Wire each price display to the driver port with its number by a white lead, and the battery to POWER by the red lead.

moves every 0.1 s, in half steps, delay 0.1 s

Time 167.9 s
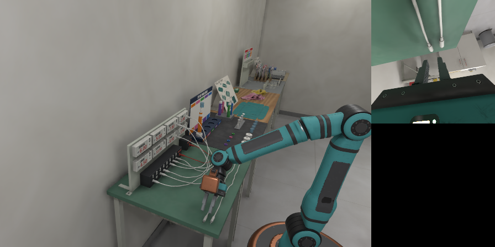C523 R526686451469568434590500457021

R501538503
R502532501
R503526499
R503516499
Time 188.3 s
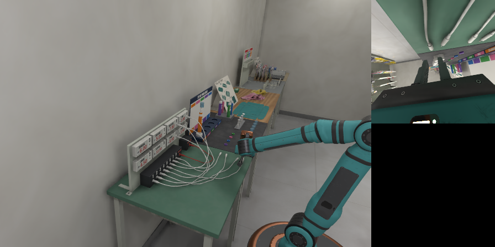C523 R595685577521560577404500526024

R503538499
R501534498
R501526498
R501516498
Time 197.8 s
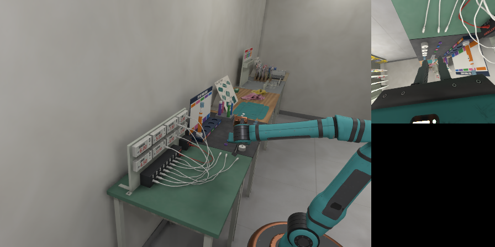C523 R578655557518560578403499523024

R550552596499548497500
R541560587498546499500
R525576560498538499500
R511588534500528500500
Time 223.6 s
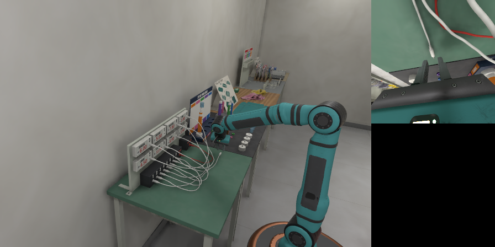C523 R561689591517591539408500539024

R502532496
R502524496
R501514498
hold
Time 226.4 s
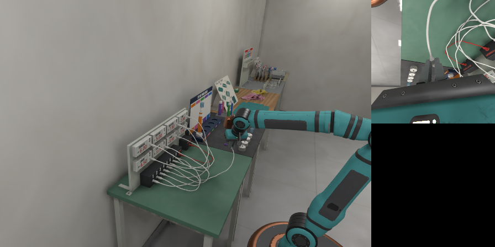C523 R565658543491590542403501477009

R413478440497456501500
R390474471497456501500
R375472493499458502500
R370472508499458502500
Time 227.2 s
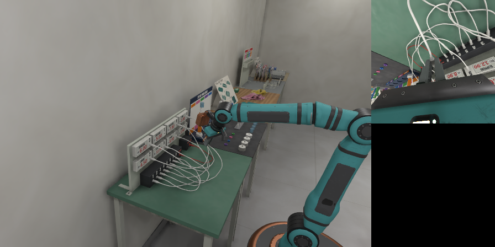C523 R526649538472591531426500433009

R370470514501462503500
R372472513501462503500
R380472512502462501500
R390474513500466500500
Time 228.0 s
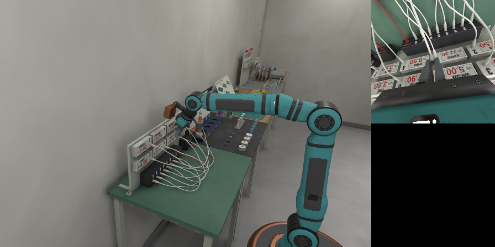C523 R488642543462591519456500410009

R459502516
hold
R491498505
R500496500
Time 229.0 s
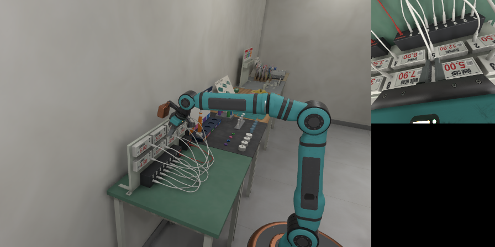C523 R482642546462591518457500410009

R489500506
R489498506
R484498506
R481498509
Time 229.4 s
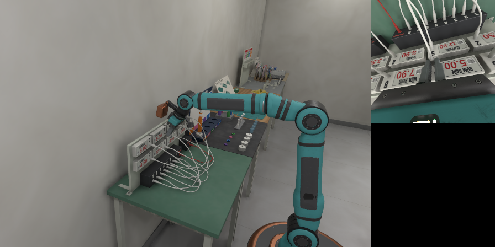C523 R479643547461590518457500410009

R475498511
R473498511
R473498511
R478498510
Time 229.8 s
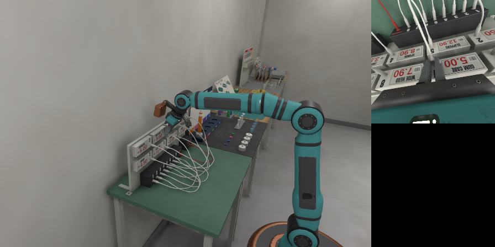C523 R477643548463591517457500410010

R481498509
R490498502
R501500498
R504500497
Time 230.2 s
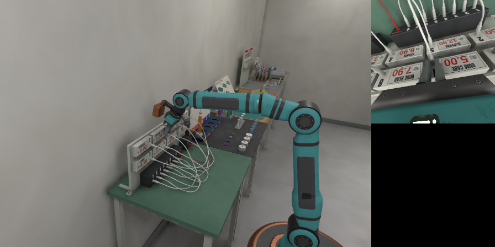C523 R476643548463591517457500410009

hold
hold
hold
R501498498502500501540
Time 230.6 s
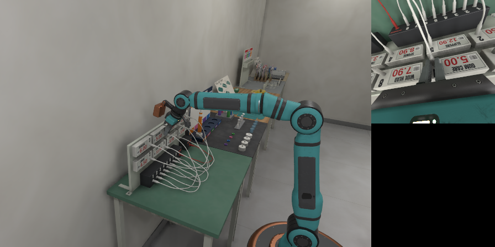C523 R476643548461590518457500410009

R501498498502500501540
R501498498502498501540
R503498499499498502527
hold
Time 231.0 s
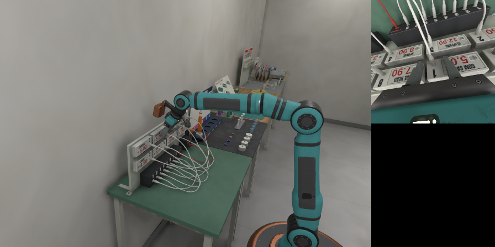C523 R476643548461590519458500409060

hold
R509488495
R520474490
R535456481501500498500
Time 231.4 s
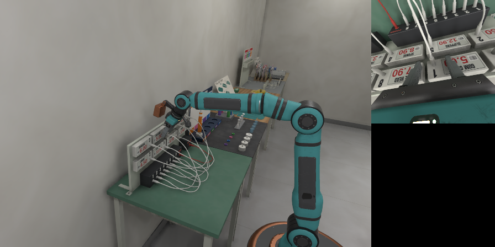C523 R477642548461590518458500409060

R551442475499500497500
R563432470498500495500
R576428465498502495500
R585426460498502495500
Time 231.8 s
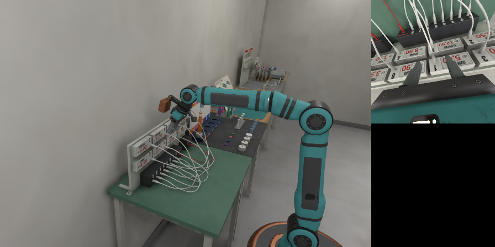C523 R487631543463591517458500409060

R588428457497500492500
R585432460497500492500
R577438463497500492500
R568444468496500494500
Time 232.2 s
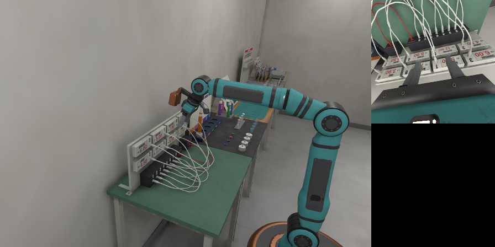C523 R501620536466593516457500410060

R562452471
R553458476497500496500
R544466481
R531474486499500497500
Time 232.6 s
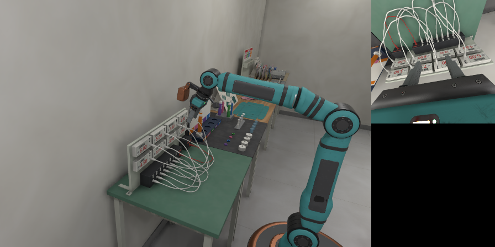C523 R511612532468594515457500410060

hold
hold
hold
hold
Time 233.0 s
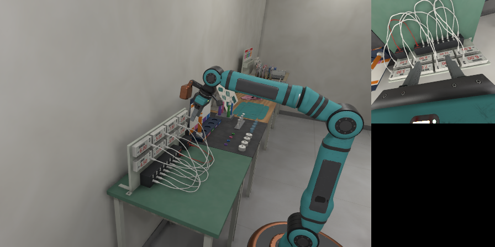C523 R513611531469594515457500410060

hold
hold
hold
hold
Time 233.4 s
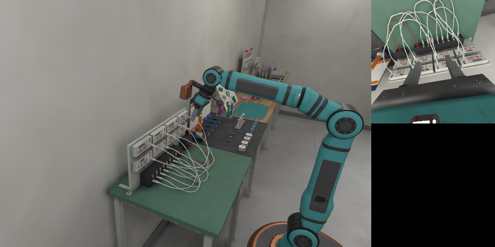C523 R513611531469594515457500410060

hold
hold
hold
hold
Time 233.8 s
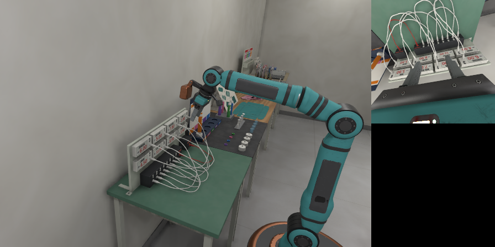C523 R513611531469594515457500410060

done
